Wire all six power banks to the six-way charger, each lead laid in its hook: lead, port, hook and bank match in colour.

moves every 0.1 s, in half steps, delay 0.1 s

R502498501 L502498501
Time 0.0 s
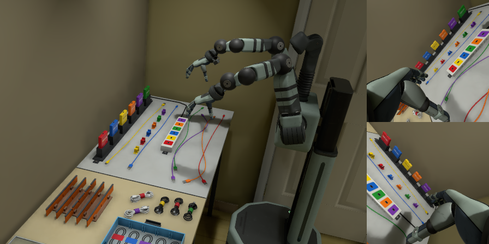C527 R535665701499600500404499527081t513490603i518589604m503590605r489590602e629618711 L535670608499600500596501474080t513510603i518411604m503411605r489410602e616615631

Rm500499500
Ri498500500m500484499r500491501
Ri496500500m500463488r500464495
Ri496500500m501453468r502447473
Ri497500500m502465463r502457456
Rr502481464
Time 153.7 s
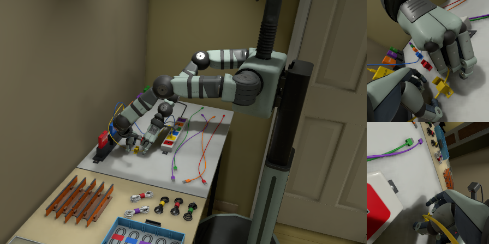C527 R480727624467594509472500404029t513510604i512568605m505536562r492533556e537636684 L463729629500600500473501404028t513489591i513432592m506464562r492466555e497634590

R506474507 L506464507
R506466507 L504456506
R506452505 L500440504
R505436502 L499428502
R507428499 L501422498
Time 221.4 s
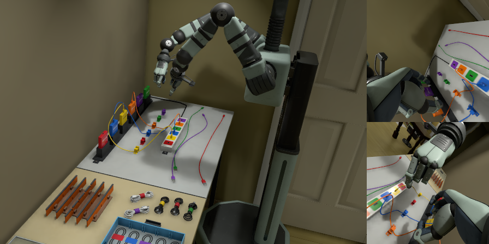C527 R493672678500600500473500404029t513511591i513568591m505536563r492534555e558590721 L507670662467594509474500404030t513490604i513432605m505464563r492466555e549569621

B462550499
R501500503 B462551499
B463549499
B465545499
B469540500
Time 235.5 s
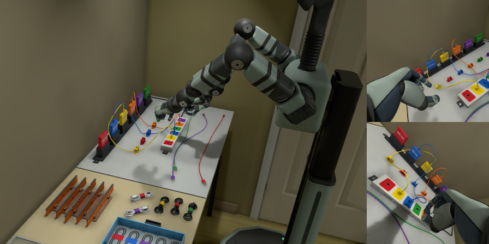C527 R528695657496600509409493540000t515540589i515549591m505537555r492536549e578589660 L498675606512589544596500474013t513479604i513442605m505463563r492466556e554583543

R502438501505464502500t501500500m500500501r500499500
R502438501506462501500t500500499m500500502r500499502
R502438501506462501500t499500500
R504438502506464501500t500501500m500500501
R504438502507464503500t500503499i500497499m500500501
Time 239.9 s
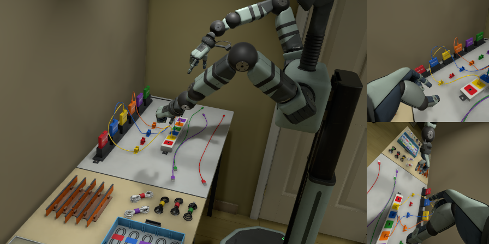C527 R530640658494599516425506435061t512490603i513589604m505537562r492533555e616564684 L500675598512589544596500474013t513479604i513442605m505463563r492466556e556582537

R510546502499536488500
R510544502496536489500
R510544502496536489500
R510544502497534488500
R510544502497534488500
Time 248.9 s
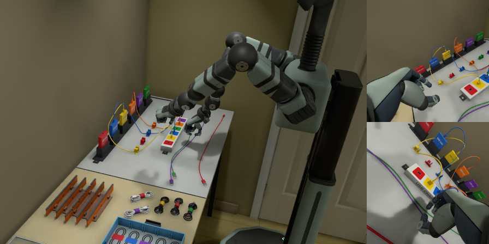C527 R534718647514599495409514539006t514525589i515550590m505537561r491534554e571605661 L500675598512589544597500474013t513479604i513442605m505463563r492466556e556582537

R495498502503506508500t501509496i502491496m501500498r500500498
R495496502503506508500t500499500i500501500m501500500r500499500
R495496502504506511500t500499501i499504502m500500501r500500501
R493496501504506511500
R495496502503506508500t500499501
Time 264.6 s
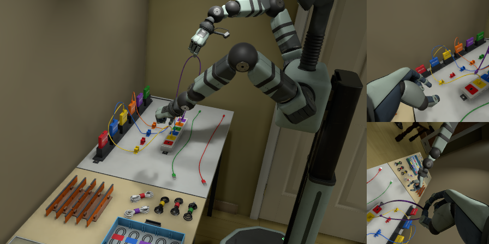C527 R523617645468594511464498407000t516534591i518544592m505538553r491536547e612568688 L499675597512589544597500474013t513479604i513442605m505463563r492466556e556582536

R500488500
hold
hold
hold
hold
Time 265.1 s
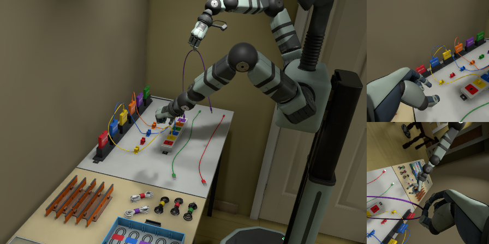C527 R522613645467594509473500404000t516534591i518544592m505538553r491536547e611568687 L499675597512589544596500474013t513479604i513442605m505463563r492466556e556582536

R503500499
hold
hold
hold
hold
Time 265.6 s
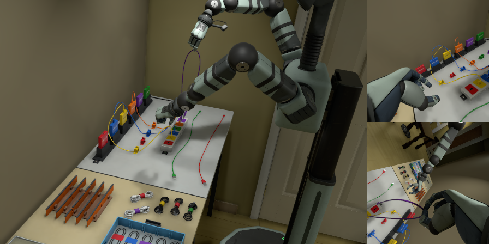C527 R522613645467594509473500404000t516534591i518544592m505538553r491536547e611568687 L499675597512589544597500474013t513479604i513442605m505463563r492466556e556582536

hold
hold
hold
hold
hold
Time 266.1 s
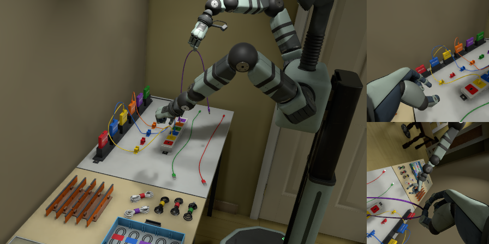C527 R522613645467594509473500404000t516534591i518544592m505538553r491536547e611568687 L499675597512589544597500474013t513479604i513442605m505463563r492466556e556582536

hold
hold
hold
hold
hold
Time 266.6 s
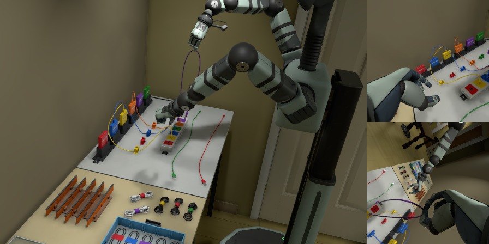C527 R522613645467594509473500404000t516534591i518544592m505538553r491536547e611568687 L499675597512589544597500474013t513479604i513442605m505463563r492466556e556582536

hold
B503497499
B511490496
B521481491
B531473487
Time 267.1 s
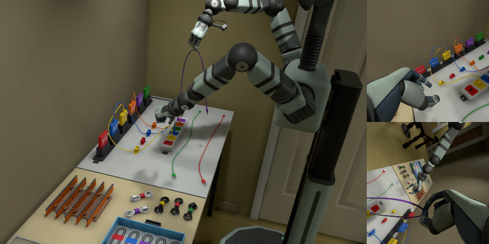C527 R522612646467594510472500404000t516534591i518544592m505538553r491536547e610568689 L499674598512589544596500473013t513479604i513442605m505463563r492466556e554582539

B538467485
B543462483
B545459481
B546459481
B544461482
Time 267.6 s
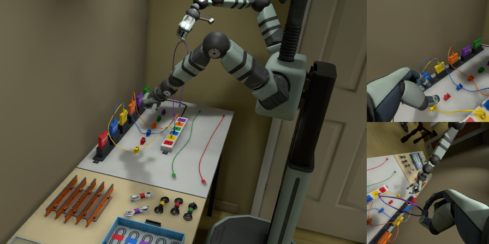C527 R508613679468594511467500406000t516534591i518544592m505538553r491536547e601568715 L483675632515589543595500467013t513479604i513442605m505463563r492466556e535583568

B540464484
B533469486
B526477489
B517485493
hold
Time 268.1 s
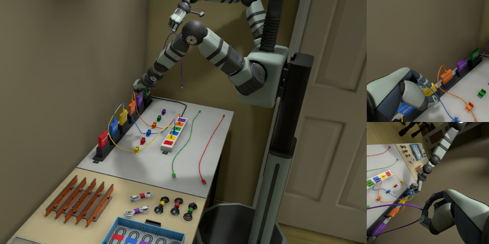C527 R499613711468594513461499408000t516534591i518544592m505538553r491536547e594568740 L471675666517589542593500462013t513479604i513442605m505463563r492466556e520582597

hold
hold
hold
hold
hold
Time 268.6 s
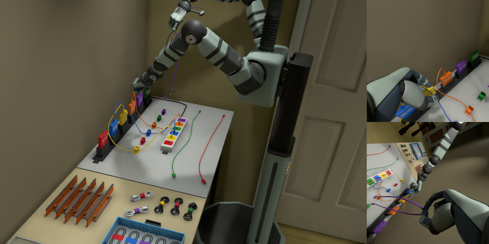C527 R500612710468594514461500408000t516534591i518544592m505538553r491536547e593568742 L471674666517589542592500462013t513479604i513442605m505463563r492466556e519582600

hold
hold
hold
hold
hold
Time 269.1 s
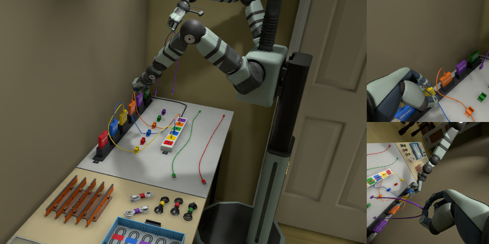C527 R499613712468594513461500408000t516534591i518544592m505538553r491536547e593568742 L470675667517589542592500462013t513479604i513442605m505463563r492466556e518582600

hold
hold
hold
R502498501500498500500
R500500504500496500500 L505498502
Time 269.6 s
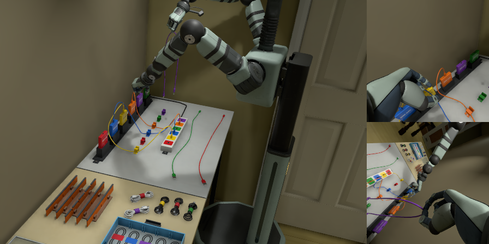C527 R499613712468594513461500408000t516534591i518544592m505538553r491536547e593568742 L470675667517589542592500462013t513479604i513442605m505463563r492466556e518582600

R498502505500494500500 L511506525500496500500
R497500507500494500500 L518516548500494500500
R496500509500494500500 L525522566500492500500
R499502508500494500500 L527524576499488502500
R499500506500494500500 L529524577499488502500
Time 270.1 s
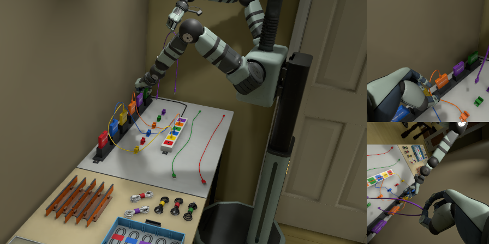C527 R497613713468594512466500406000t516534591i518544592m505538553r491536547e591569743 L473678676516589543594500465013t513479604i513442605m505463563r492466556e517583608

R500500504500494500500 L530522575500490500500
R498500504500494500500 L525518562500492500500
R496500505 L518514548500494500500
R497500503500496500500 L512510536
R497500503500494500500 L510506526
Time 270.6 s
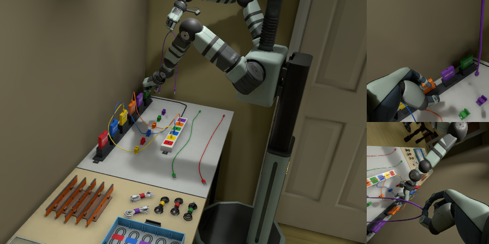C527 R496614715468594510470500405000t516534591i518544592m505538553r491536547e589570743 L480684695512589544597500474013t513479604i513442605m505463563r492466556e518587626

L508504521
L506504520
L505502513
hold
L503498497
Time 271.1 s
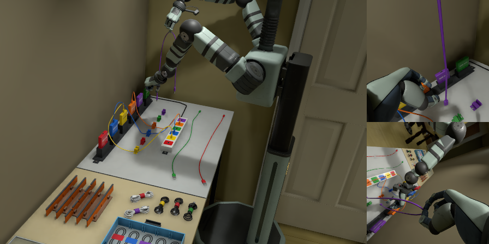C527 R496614716468594509473500404000t516534591i518544592m505538553r491536547e588571743 L481686701512589544597500474013t513479604i513442605m505463563r492466556e519589632

hold
hold
hold
L501498498
L500498496
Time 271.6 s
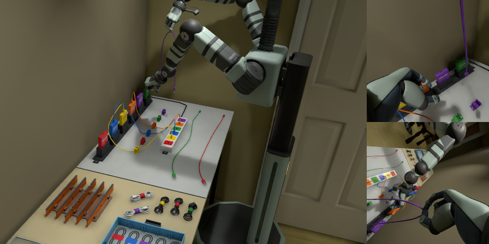C527 R496614716467594509473500404000t516534591i518544592m505538553r491536547e588571743 L482685701512589544597500474013t513479604i513442605m505463563r492466556e519589632

hold
hold
hold
hold
hold
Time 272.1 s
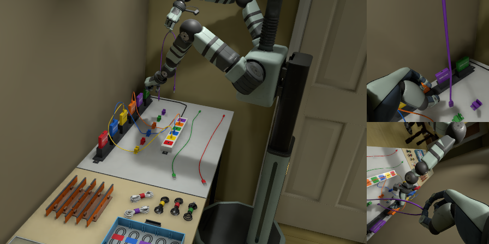C527 R496614716467594509473500404000t516534591i518544592m505538553r491536547e588571743 L481685701512589544597500474013t513479604i513442605m505463563r492466556e519589631

hold
hold
hold
hold
hold
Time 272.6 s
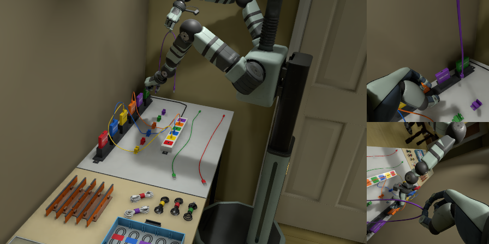C527 R496614716467594509473500404000t516534591i518544592m505538553r491536547e588571743 L481685701512589544597500474013t513479604i513442605m505463563r492466556e519589631

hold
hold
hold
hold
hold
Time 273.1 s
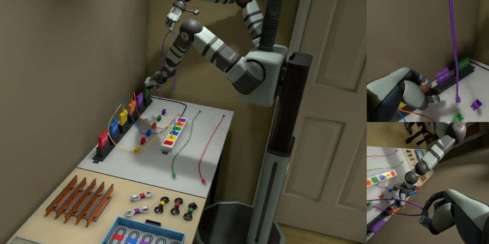C527 R496614716467594509473500404000t516534591i518544592m505538553r491536547e588571743 L481685701512589544597500474013t513479604i513442605m505463563r492466556e519589631

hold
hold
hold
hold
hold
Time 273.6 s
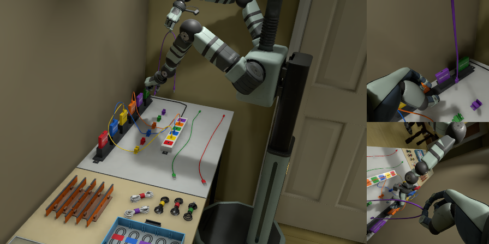C527 R496614716467594509473500404000t516534591i518544592m505538553r491536547e588571743 L481685701512589544597500474013t513479604i513442605m505463563r492466556e519589631

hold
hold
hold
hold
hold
